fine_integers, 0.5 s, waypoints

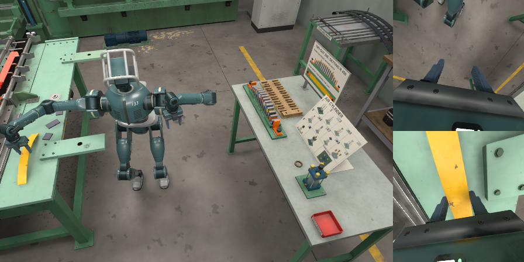R 290 -656 910, -1 1 -100, -17 99 2, 50. L 250 301 1061, -1 0 -100, -35 94 0, 66. Base. Camera 1397 396 2229, -68 3 -73, 5 100 -1
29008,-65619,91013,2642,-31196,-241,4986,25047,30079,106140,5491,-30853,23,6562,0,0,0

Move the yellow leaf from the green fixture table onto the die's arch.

28893,-62034,94871,4026,-30995,-293,3986,25060,30085,106123,5493,-30853,25,6562,-8,5,-3
